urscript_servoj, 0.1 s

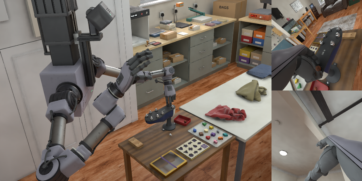R joints 14 71 139 -41 -36 125, 429 -272 830, 91 40 9, 0 -23 97, 96, tips 15 -12 123, 26 105 124, 5 106 125, -16 106 122, -40 102 103. L joints 42 38 39 63 -98 -105, 487 536 191, 0 0 -100, -21 98 0, 24, tips 16 -27 124, 22 -66 126, 5 -66 125, -11 -40 66, -27 -38 59. Torso joints 579. Base. Camera 514 -1243 1232, -13 88 -46, 99 11 -7
servoj([0.2480, 1.2393, 2.4193, -0.7073, -0.6202, 2.1751]) # right
rq_move(0) # right
set_thumb([0.015, -0.012, 0.123]) # right
set_index([0.026, 0.105, 0.124]) # right
set_middle([0.005, 0.106, 0.125]) # right
set_ring([-0.016, 0.106, 0.122]) # right
set_little([-0.040, 0.102, 0.103]) # right
servoj([0.7340, 0.6675, 0.6725, 1.0969, -1.7143, -1.8321]) # left
rq_move(190) # left
set_thumb([0.016, -0.027, 0.124]) # left
set_index([0.022, -0.066, 0.126]) # left
set_middle([0.005, -0.066, 0.125]) # left
set_ring([-0.011, -0.040, 0.066]) # left
set_little([-0.027, -0.038, 0.059]) # left
set_torso([0.579])
set_base([0.000, 0.000, 0.0000])

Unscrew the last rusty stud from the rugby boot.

servoj([0.7357, 0.6670, 0.6703, 1.0960, -1.7150, -1.8298]) # left
rq_move(208) # left
set_thumb([0.015, -0.031, 0.124]) # left
set_index([0.022, -0.061, 0.126]) # left
set_middle([0.005, -0.062, 0.125]) # left
set_ring([-0.012, -0.040, 0.065]) # left
set_base([0.000, 0.000, -0.0002])
